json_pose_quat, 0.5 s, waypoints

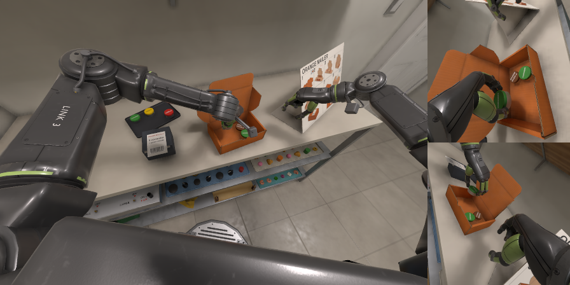R 588 -248 1006, 11 23 -97, 39 89 26, 29, tips 15 16 124, 15 77 125, 6 43 74, -10 41 66, -22 39 59. L 524 6 974, 22 26 -94, -86 51 -6, 43, tips 16 -18 124, 23 -75 125, 6 -76 126, -10 -43 56, -22 -42 51. Base. Head 8 54. Camera 98 8 1410, 58 8 -81, 14 -99 0
{"right": {"position": [0.588, -0.248, 1.006], "rotation": [0.033, 0.203, 0.971, 0.125], "gripper": 0.029, "thumb": [0.015, 0.016, 0.124], "index": [0.015, 0.077, 0.125], "middle": [0.006, 0.043, 0.074], "ring": [-0.010, 0.041, 0.066], "little": [-0.022, 0.039, 0.059]}, "left": {"position": [0.524, 0.006, 0.974], "rotation": [0.162, -0.492, 0.853, 0.058], "gripper": 0.043, "thumb": [0.016, -0.018, 0.124], "index": [0.023, -0.075, 0.125], "middle": [0.006, -0.076, 0.126], "ring": [-0.010, -0.043, 0.056], "little": [-0.022, -0.042, 0.051]}, "base": [0.000, 0.000, 0.000], "head": [0.141, 0.935]}

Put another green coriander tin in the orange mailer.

{"right": {"position": [0.587, -0.247, 1.006], "little": [-0.022, 0.040, 0.059]}, "left": {"position": [0.536, 0.009, 0.937], "rotation": [0.164, -0.492, 0.853, 0.055], "gripper": 0.028, "thumb": [0.015, -0.037, 0.120], "index": [0.023, -0.072, 0.124], "middle": [0.006, -0.060, 0.122]}}
